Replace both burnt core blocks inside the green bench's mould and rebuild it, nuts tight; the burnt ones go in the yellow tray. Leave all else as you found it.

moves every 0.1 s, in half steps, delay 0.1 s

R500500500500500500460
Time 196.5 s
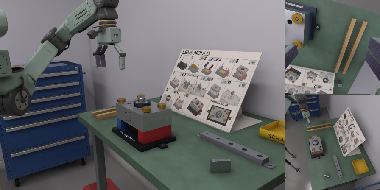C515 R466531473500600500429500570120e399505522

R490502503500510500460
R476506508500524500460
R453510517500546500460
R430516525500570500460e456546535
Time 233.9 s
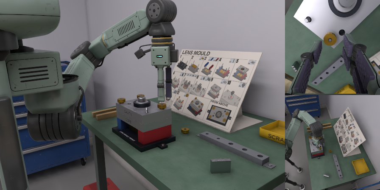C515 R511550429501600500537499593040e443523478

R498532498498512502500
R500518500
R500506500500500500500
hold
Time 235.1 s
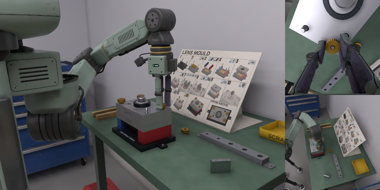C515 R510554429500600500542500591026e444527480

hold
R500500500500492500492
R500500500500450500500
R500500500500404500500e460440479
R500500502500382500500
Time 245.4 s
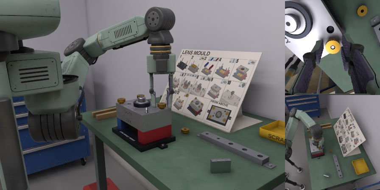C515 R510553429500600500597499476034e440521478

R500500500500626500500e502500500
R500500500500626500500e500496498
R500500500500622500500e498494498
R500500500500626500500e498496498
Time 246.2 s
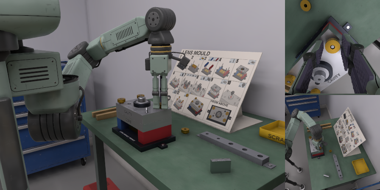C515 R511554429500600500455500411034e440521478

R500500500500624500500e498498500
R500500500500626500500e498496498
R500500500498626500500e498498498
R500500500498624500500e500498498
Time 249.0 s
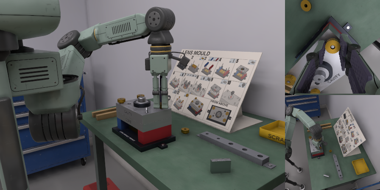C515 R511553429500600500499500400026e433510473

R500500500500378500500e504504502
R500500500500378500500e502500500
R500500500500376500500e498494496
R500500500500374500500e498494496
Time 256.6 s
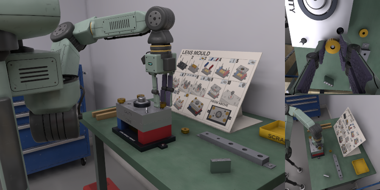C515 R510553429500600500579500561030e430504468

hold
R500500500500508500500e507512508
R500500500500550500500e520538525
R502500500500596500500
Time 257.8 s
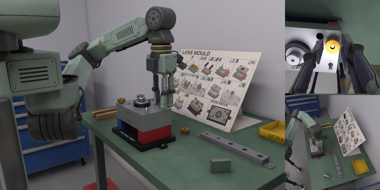C515 R510553429500600500541500409034e441522478

R500500500500624500500e500496498
R500500500500624500500e498496498
R500500500500624500500e498498500
R500500500500626500500e498498500
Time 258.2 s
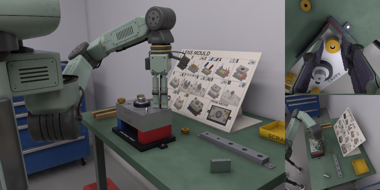C515 R511553429500600500455500411034e441521478

R500500500498626500500e498500500
R500500500498626500500e500502500
R500500500500626500500e502504502
R500500500500622500500e502502502
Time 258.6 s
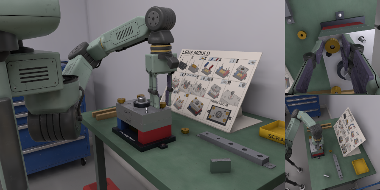C515 R511553429500600500402500481034e441522478

R500500500500624500500e500500500
R500500500500626500500e498496498
R500500500500628500500e498496498
R500500500500616500489e500500500
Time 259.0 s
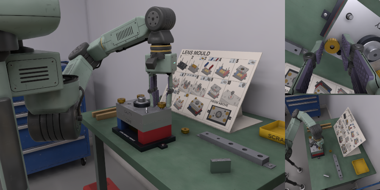C515 R510553429500600500424500565034e441521478

R500500500500574500500e500500500
R500500500500528500500
hold
R500500500500500500494
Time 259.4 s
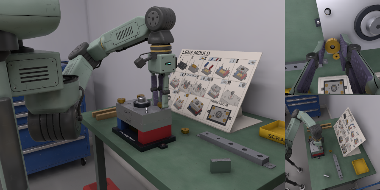C515 R511553429500600500459500591026e441522478

hold
R500500500500492500500
R500500500500450500500
R500498500500404500500e462440473
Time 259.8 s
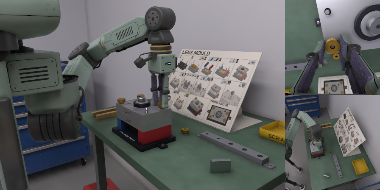C515 R511553429500600500454500589026e439520477

R498498500500380500500
R498498500500374500500e474460480
R500498500500378500500e496492496
R500498500500376500500e502500500
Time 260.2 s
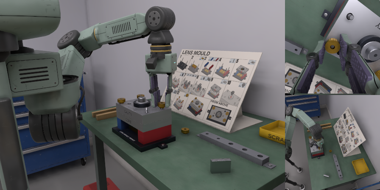C515 R511553429500600500403500524026e434511473

R500498500500374500500e500498498
R500498500500374500500e500498500
R500498500500374500500e500498500
R500496500500374500500e500498498
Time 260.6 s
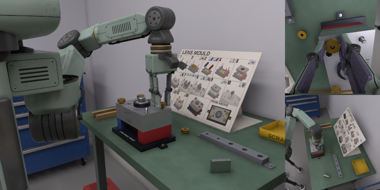C515 R511553429500600500420500440026e434510473

R500496500500374500500e502504502
R500496500500376500500e504504502
R500496500500374500500e500500500
R500496500500374500500e498494496
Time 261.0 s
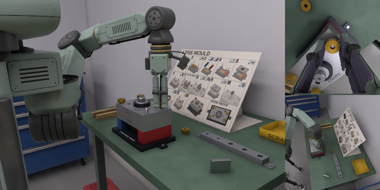C515 R511553429500600500497500400026e434511473

R500496500500374500500e498492496
R500496500500376500500e502500500
R500494500500376500500e502502502
R500494500500374500500e502498498
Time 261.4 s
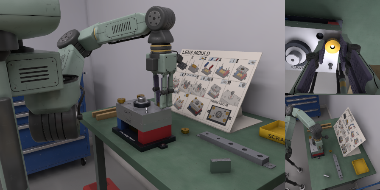C515 R511553429500600500577500436026e434511473

R500494500502374500500e500494498
R500494500502376500500e502496498
R500494500500374502500e489472483
R500494500500382500500e487474483
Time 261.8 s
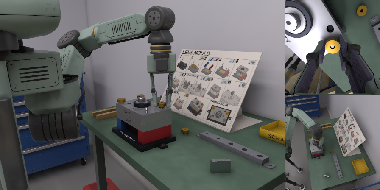C515 R511553429500600500598500521026e432508471

R500494500502426500500e495488492
R500498500500472500500
hold
hold
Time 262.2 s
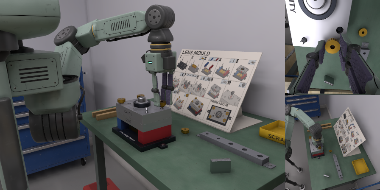C515 R511552429500600500579500561026e432507471

R500480500500508500500
R502462504500524500500
R512464521500558502500
R523480540500590502500e548556533
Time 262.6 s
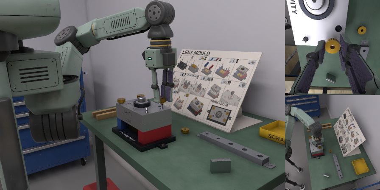C515 R511547429500600500586500551026e434509472

R532492556500608500500e557574538
R537498562500612500500e552568530
R534504560502608500500e525522508
R532510556502608498500e506502500
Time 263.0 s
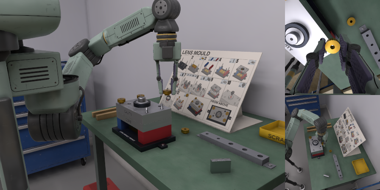C515 R518545441499600499597500478026e444520477

R528518550502612498500e490486495
R525530542500612498500e492494499
R518542531500612498500e492504503
R512554521500614498500e493520509
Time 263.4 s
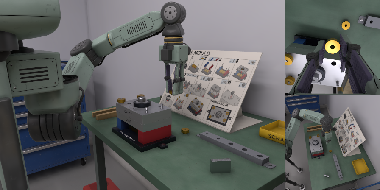C515 R523550450499600499552500415026e443520477

R505564512500612498500e491526509
R502572506500612500500e489524509
R502576504500614500500e493532511
R502574502500612498500e493528509
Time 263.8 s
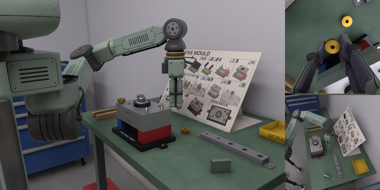C515 R525564453499600500474500403026e441526479

R500570502500602498500e493538511
R500560502500584500500
R500548502498554500500
R500536500500524500500
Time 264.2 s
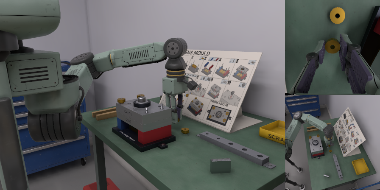C515 R525578453500600500419500441026e441534481

R500520500500506500500
R500506500500502500514
hold
hold
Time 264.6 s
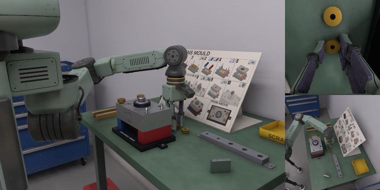C515 R525581453500600500415500447026e440535482

hold
hold
hold
hold
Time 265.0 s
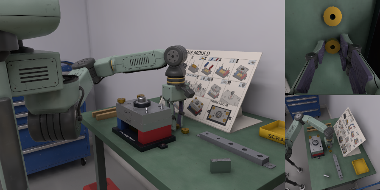C515 R525582453500600500416500446034e440536482

R500500500
hold
hold
R500480500500504500500
R500456500500516500500e497458490
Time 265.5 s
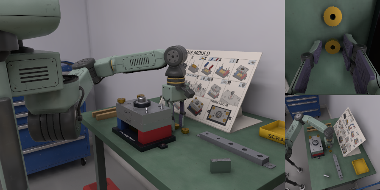C515 R525582453500600500415500447040e440535482

R498428500500544500500e495444486
R494410502500574500500e499450486
R492398503500596500500e499450484
R490396503500606500500e505462488
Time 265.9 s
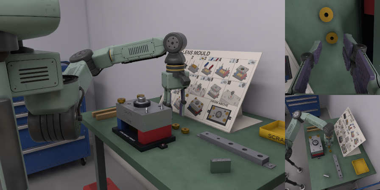C515 R524566454500600500402500482040e440524479

R474406506500612500500e489464487
R455428511500612500500e465468487
R427454517500612500500e431474485
R409476521498612502500e413498490
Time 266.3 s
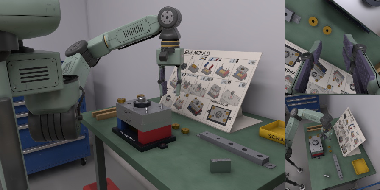C515 R517548455501600500419500559040e432518476

R397494524498610502500e405518491
R399506523500606502500e403522487
R425522517500588502500e427532493
R459534509500564502500e456528497
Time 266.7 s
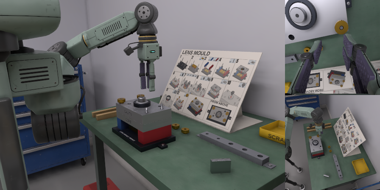C515 R497547460501600500482500598040e413522474

R486538505498534502500e473508494
R496532500e481498493
R498518500500502500500e492500497
R500508500
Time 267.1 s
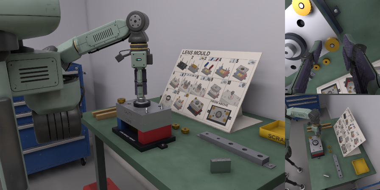C515 R493554460500600500504500600040e409524473

hold
hold
R500500500500500500481
hold
hold
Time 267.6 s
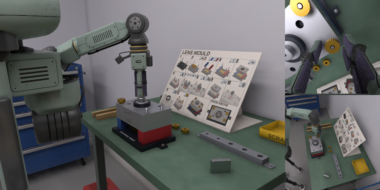C515 R493554461500600500504500600036e409524473

hold
hold
hold
hold
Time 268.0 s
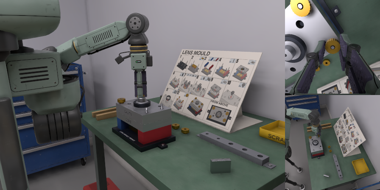C515 R493554460500600500504500600026e409524473

R500500500500500500492
hold
hold
R500500502500474500500
R500500502500430500500
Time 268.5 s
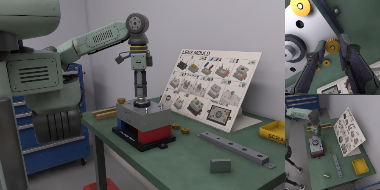C515 R493554460500600500503500600026e409523473

R500500500500396500500e479440465
R500500500500384500500e486456473
R500500502500384502500e495482488
R500500502500382502500e502498500
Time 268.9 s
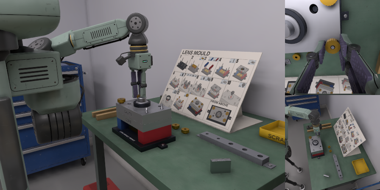C515 R493554460500600500436500577026e406515468

R500500500502382500500e500496498
R500500500502382500500e500498500
R500500500500384502500e502504504
R500500500500382502500e504500502
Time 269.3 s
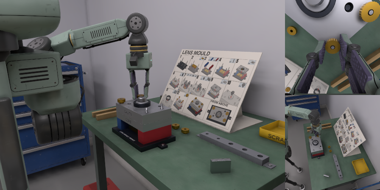C515 R494554460500600500400500503026e406515468

R500500500500380502500e502498500
R500500500500384500500e500498498
R498500500500384500500e500502500
R500500500500384500500e502506504
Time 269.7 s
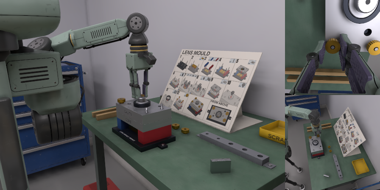C515 R494554461500600500432500427026e406515468

R500500500500384500500e500498500
R500500500500382500500e500496498
R500500500500380500500e502500500
R500500500500382500500e502504502
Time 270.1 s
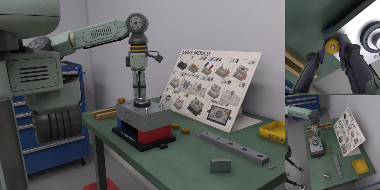C515 R493554461500600500510500400026e406515468

R500500500500384500500e502506504
R500500500500382502500e502494498
R500500500500384502500e502494498
R500500500500382500500e500504502
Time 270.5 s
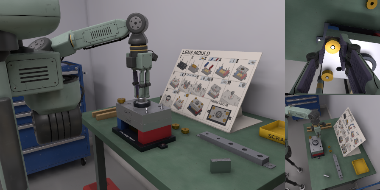C515 R493554461500600500581500441026e406515468

R500500500502384500500e502506504
R500500500502382502500e500492496
R500500500500384502500e500492496
R500500500500382500500e504502502
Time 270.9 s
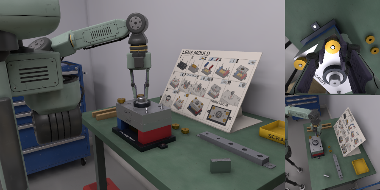C515 R493554461500600500598500521026e406515468

R500500500500382500500e502496498
R502500500500384502500e502494498
R500500500500408502500e502494498
R500500500500454500500
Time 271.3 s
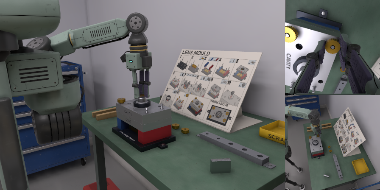C515 R493554460500600500550500587026e406515468

hold
hold
R500500502500500500510
R500500502500500500508
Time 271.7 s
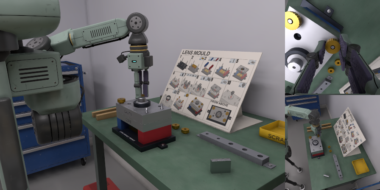C515 R493554460500600500540500592026e406514467

R500500500
hold
R500500500500510500500
R500500500500550500500
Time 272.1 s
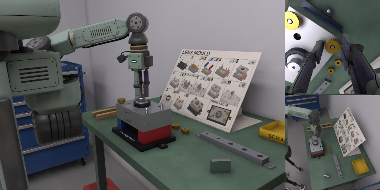C515 R493554461500600500540500592034e406515468

R500500500500594500500e514536523
R502500500500618500500e516536523
R500500500500626500500e509522513
R500500500500626500500e502504502
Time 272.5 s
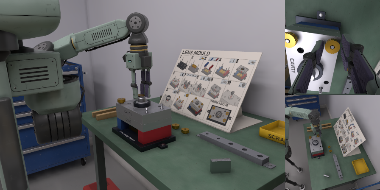C515 R494554461500600500588500547034e408521472

R500500500500626500500e502502502
R500500500500626500500e502504502
R500500500500626500500e500500500
R500500500500624500500e498494496
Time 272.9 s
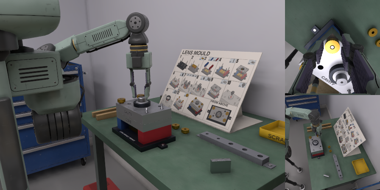C515 R494554461500600500592500460034e408522472

R500500500500628500500e500496498
R500500500500626500500e500500500
R500500500500626500500e500500500
R500500500498626500500e500502502
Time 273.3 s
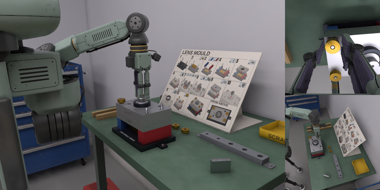C515 R493554461500600500525500403034e408521472

R500500500498622500500e500500500
R500500500500624500500e498496498
R500500500500626500500e500504502
R500500500500626500500e502504502
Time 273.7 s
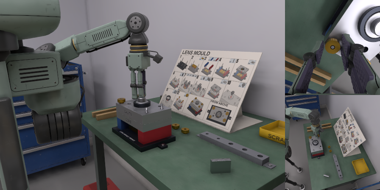C515 R493554461500600500440500420034e409521472

R500500500500624500500e500500500
R500500500500622500500e498494496
R500500500500624500500e498498498
R500500500498624500500e500500500
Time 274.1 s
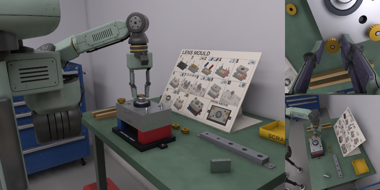C515 R493554461500600500400500497034e408521472

R500500500498618500489e500502502
R500500500500574500500
R500500500500530500500
R500500500
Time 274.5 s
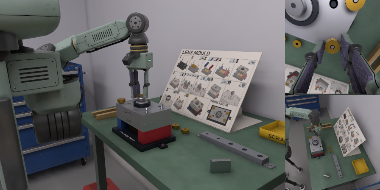C515 R494554461500600500420500560027e409522472

R500500500500500500494
hold
R500500500500490500500
R500500500500450500500
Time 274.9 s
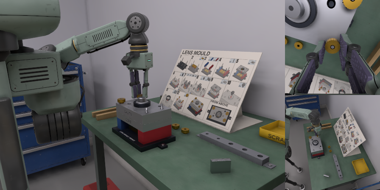C515 R494554461500600500420500560026e409522472

R500500500500404500500
R500500500502380500500e484456473
R500500500502376500500e495482488
R500500500500378500500e502502502
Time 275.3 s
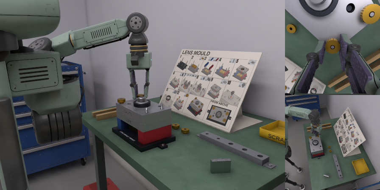C515 R493554461500600500400500497026e406515468

R500500500500374500500e502508506
R500500500500374500500e502506504
R500500500500374500500e500496496
R500500500500376500500e500494496
